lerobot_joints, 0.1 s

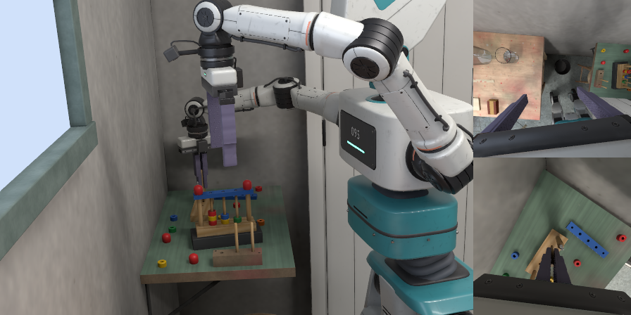R joints 102 75 -114 56 -81 82 -120, 417 -660 83, -1 0 -100, -98 -17 1, 7. L joints 144 13 -125 65 -36 99 -141, 473 121 415, 0 0 -100, 0 -100 0, 128. Torso joints 385. Base. Camera 674 1291 750, -18 -94 -28, -98 21 -6
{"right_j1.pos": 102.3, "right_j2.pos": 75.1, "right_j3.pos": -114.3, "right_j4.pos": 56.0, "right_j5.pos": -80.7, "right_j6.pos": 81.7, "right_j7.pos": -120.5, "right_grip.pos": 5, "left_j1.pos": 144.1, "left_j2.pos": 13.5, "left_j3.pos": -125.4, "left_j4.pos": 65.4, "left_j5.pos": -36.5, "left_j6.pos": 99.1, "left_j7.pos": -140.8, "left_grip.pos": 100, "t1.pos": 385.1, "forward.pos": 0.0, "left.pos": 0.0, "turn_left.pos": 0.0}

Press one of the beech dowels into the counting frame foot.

{"right_j1.pos": 101.1, "right_j2.pos": 75.0, "right_j3.pos": -114.4, "right_j4.pos": 55.9, "right_j5.pos": -80.2, "right_j6.pos": 80.5, "right_j7.pos": -120.6, "right_grip.pos": 0, "left_j1.pos": 144.1, "left_j2.pos": 13.5, "left_j3.pos": -125.4, "left_j4.pos": 65.4, "left_j5.pos": -36.5, "left_j6.pos": 99.1, "left_j7.pos": -140.8, "left_grip.pos": 100, "t1.pos": 385.1, "forward.pos": -0.1, "left.pos": 0.0, "turn_left.pos": 0.0}
